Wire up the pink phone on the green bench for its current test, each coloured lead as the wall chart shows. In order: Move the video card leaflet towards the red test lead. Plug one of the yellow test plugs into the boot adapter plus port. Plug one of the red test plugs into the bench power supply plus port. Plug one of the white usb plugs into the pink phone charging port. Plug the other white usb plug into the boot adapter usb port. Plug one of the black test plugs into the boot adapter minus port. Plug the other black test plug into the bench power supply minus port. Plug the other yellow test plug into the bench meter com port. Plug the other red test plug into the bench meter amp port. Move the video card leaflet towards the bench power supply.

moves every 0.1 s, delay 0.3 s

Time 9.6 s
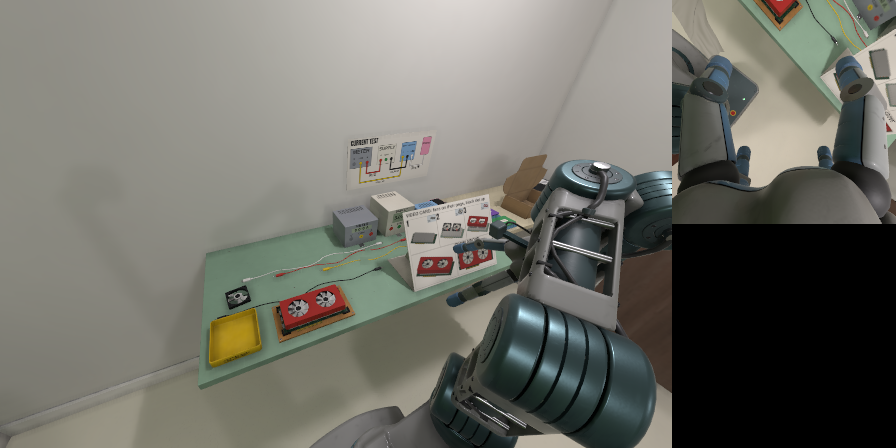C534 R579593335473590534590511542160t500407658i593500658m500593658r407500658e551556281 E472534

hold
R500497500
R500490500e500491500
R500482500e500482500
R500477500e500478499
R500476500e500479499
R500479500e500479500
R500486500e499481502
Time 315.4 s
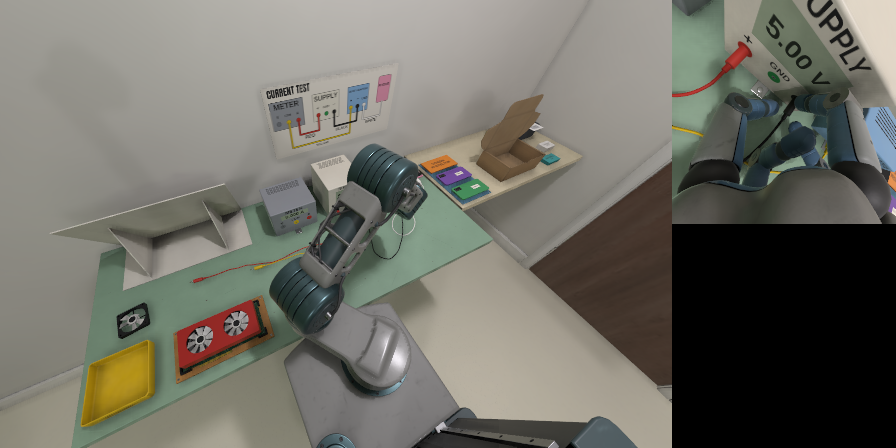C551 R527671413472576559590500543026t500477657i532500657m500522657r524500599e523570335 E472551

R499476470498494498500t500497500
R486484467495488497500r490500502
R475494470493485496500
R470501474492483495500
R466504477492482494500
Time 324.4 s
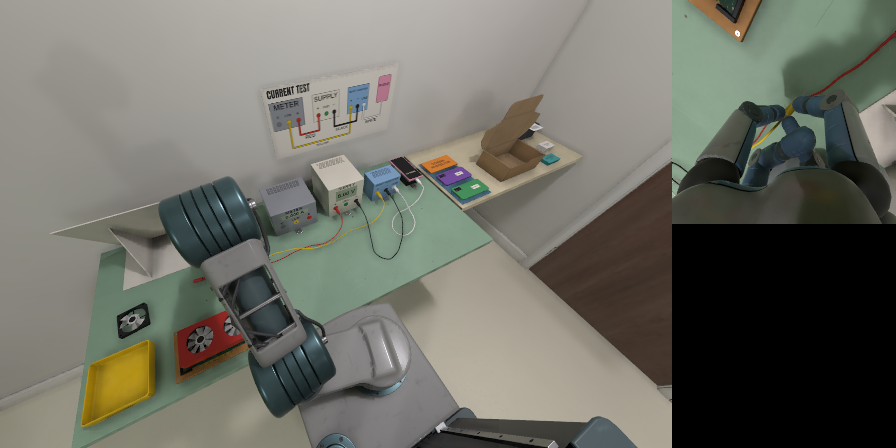C551 R440671353509599503467500594001t500489658i528500657m500509657r524500599e463560303 E472551

hold
R504498500500504502500
R508497501500508503500
R513495501500512505500
R515494502500515507500
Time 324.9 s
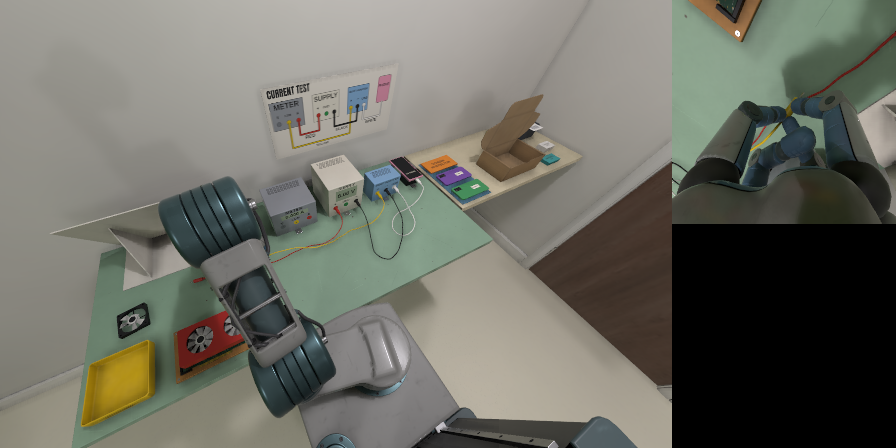C551 R440671353509600503468500595000t500491657i526500657m500510657r524500599e463560303 E472551

R517493502500516507500
R517493502500517507500
R517493502500517508500
R518493502500517508500
R518494504500517507500
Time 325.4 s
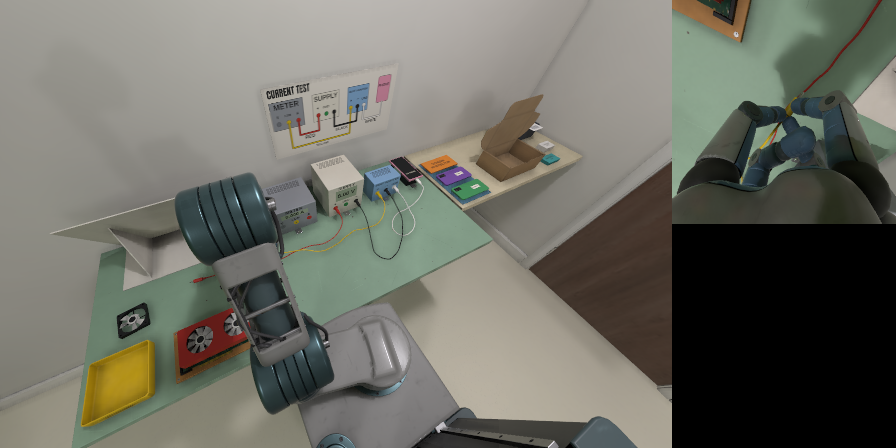C551 R447668353499600503493497600000t500491657i526500657m500510657r524500599e470557301 E472551

R517495505501517507500
R516496506502518507500
R516496506502518507500
R516497507502517507500
R516497509503517507500
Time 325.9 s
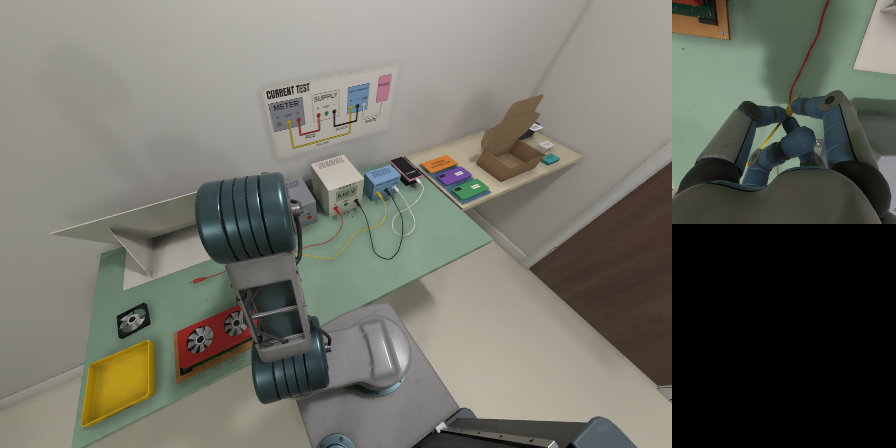C551 R456665355487599506525497597000t500491657i526500657m500510657r524500599e478553298 E472551

R515498509504517506500
R515499510504517506500e508501494
R515500511505517506500
R515500512505517505500
R514500512505517505500
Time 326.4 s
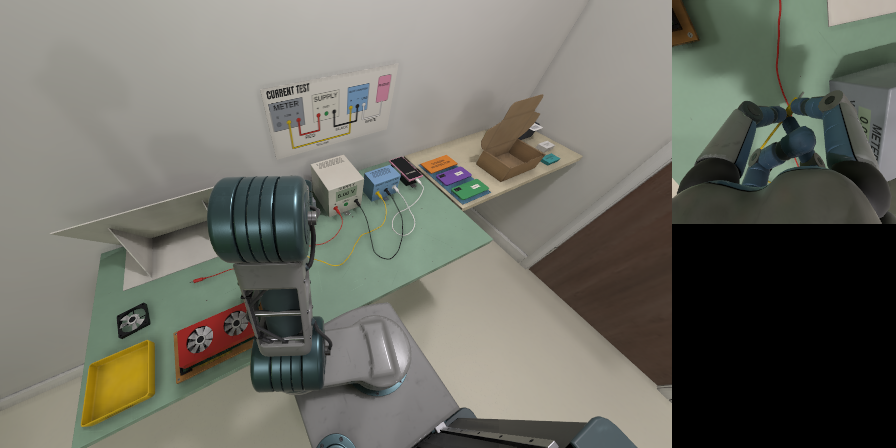C551 R464663360478596518555497583000t500491657i526500657m500510657r524500599e483552296 E472551

R514500512505517506500
R514500511505517506500
R513501513505517505500
R509505515505515504500
R505510517504511504500
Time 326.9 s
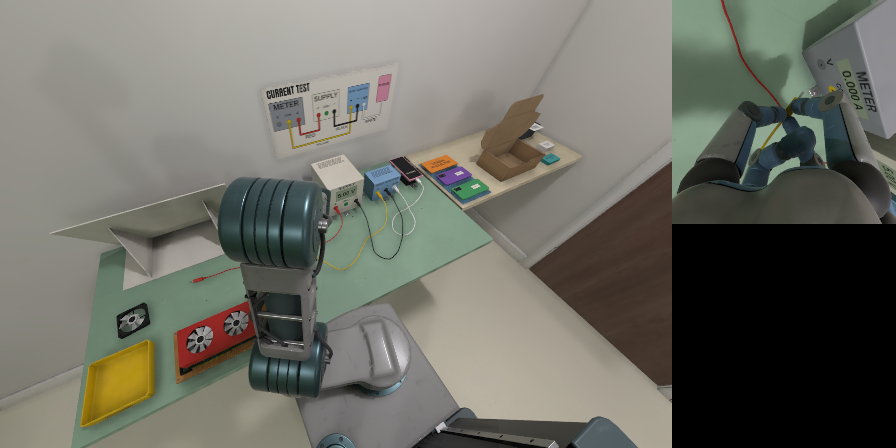C551 R472663367476591534579498561000t500491657i526500657m500510657r524500599e486552295 E472551

R500514517502506502500
R496515515
R495509508
R498503502
hold
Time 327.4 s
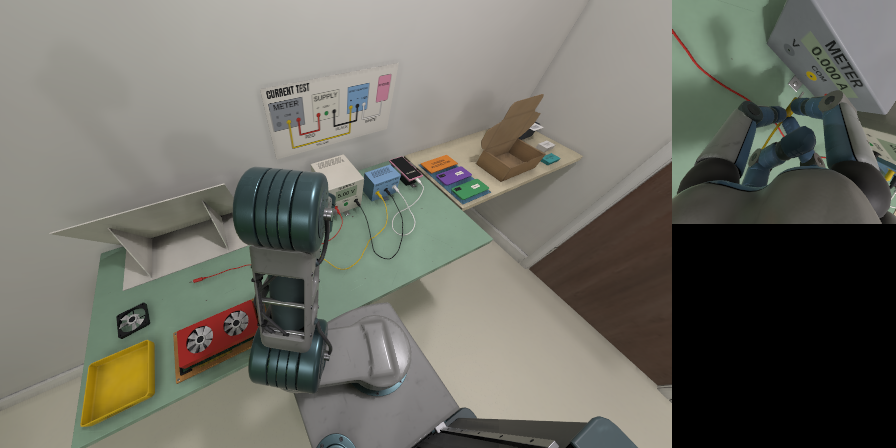C551 R474667375479588543590500544000t500491657i526500657m500510657r524500599e487554302 E472551

hold
R495498505500502500500
R491497510499504500500
R491498511498504499500
R493500509498503499500
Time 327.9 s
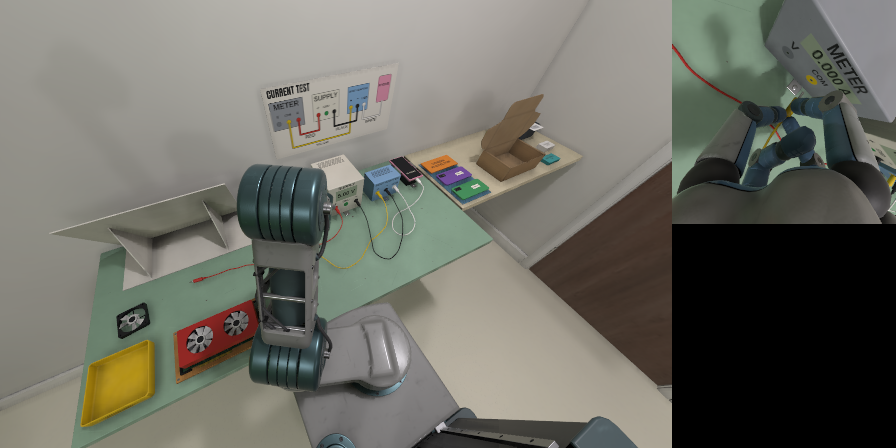C551 R474669377479588544590500544000t500491657i526500657m500510657r524500599e487555305 E472551

R497502506
R500504504500501500500
R501505503
R501505502
R501504503
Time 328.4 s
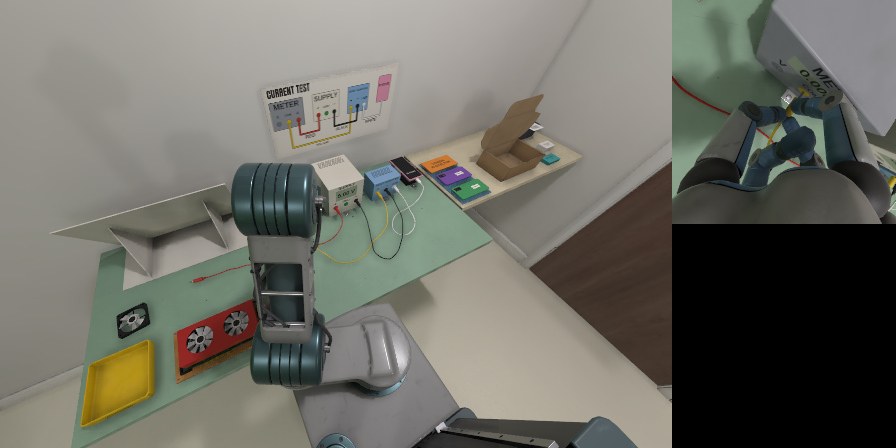C551 R470669381482589543592500539000t500491657i526500657m500510657r524500599e484556308 E472551

R500502504
R499501504
R498500505t500498501i509500501m500491494
Rt500497503i511500502m500488493
R499500503i511500501m500485491
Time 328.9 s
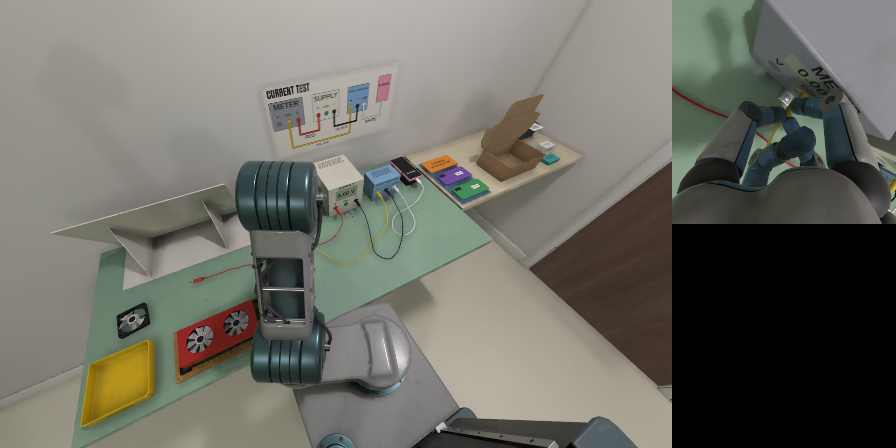C551 R470671383482589543592500539000t500491656i526500657m500510657r524500599e484557310 E472551

Rt500502501i507500501m500486491
Rt500506498m500489494
Rt500511494i503500500m500492495
hold
R497499506t500505496i496500500m500504502
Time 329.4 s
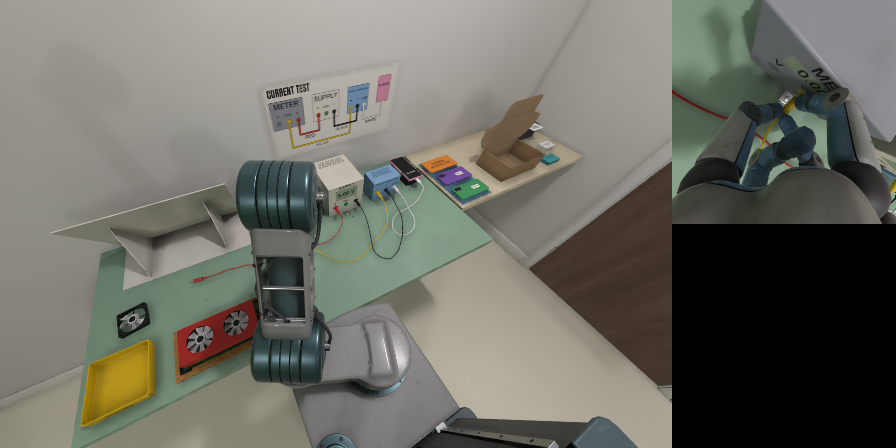C551 R470671383482589543592500538000t500486661i533500658m500503653r524500599e484557311 E472551

R497500507501500500500i495500500m500504502
R497501506503500501500t500502499i496500500m500503502
R498503504505500503500i500500501
R499503502508499504500i505500501
R500502500510499505500i509500501
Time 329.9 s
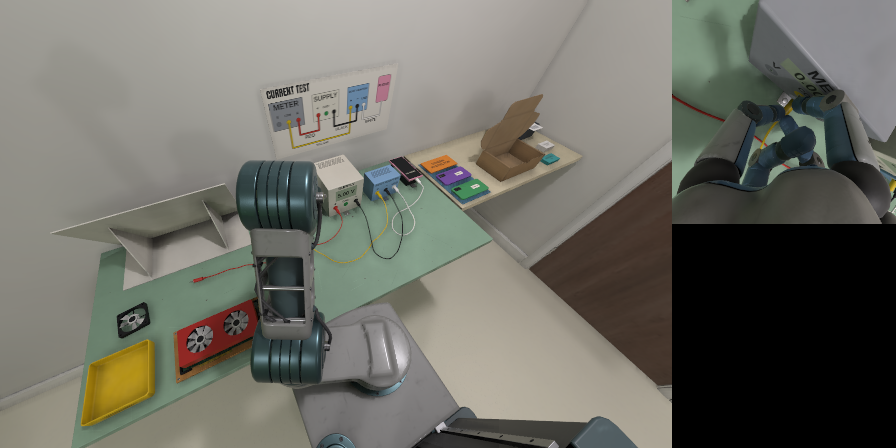C551 R470671385481587545592500538000t500489658i527500657m500505654r524500599e484557311 E472551

R500501499509500505500t500502499i506500500
R500500500507500504500i501500499
R499500503504500502500i499500499
R498501504t500501500i498500500
R497500506
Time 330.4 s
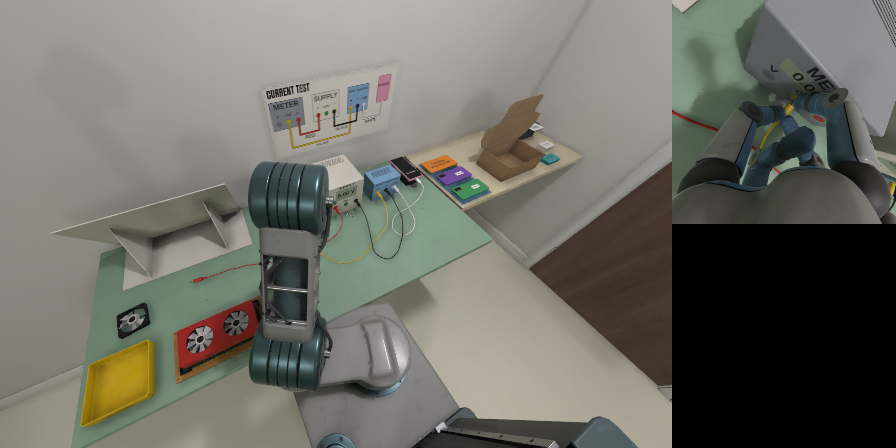C551 R469671385474577558592501539000t500490658i532500658m500506655r524500599e488559312 E472551

R497500506t500500499i501500502
R498501505i506500503
R499501503i511500504m500499499
Ri516500504m500498499
Rt500501500
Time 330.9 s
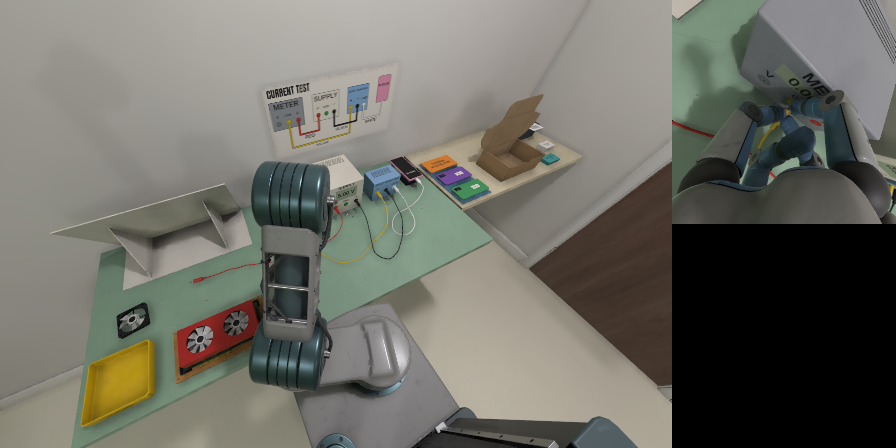C551 R468671387473575560592502539000t500490657i524500655m500506655r524500599e488560313 E472551

hold
R500500500i516500504e500501495
R501500498m500497499
R501499498i516500504
Ri515500504m500499500
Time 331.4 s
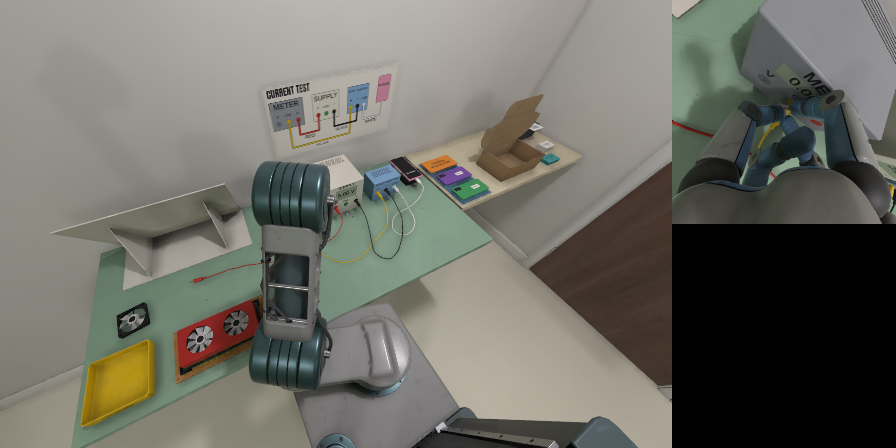C551 R469671387473576560592502539000t500490657i525500655m500506655r524500599e488560313 E472551

hold
Ri512500503m500500499
R499499503501500500500
Ri510500503
Rt500501500i509500503m500499500
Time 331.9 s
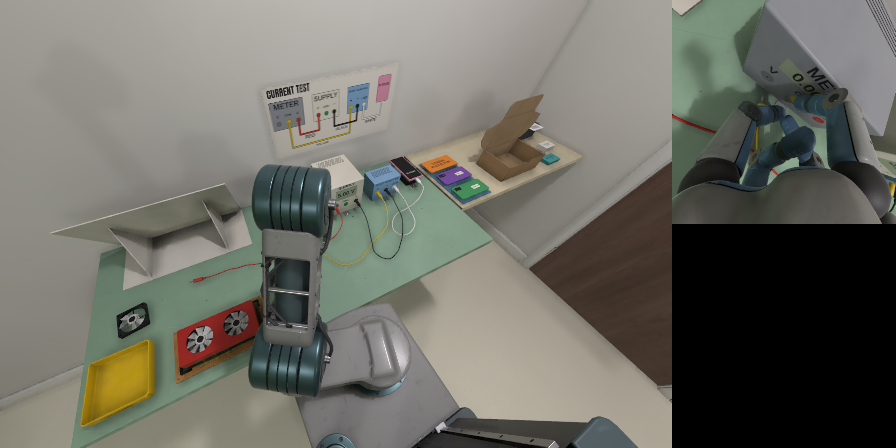C551 R469671385474576560592502539000t500489658i531500657m500506655r524500599e488560312 E472551

Ri509500503
Rt500490500i512500503m500507501
R500500502t500490499i514500503
Rt500490499m500507500
Ri514500502m500508501
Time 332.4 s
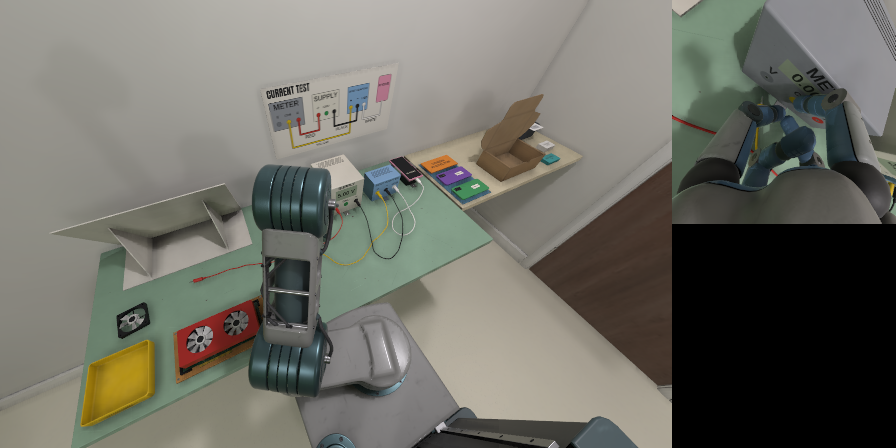C551 R469671386474575560592501539000t500489658i530500657m500507655r524500599e488560312 E472551

Rt500498500m500509502
hold
Ri514500502
Ri514500503
Rm500501500
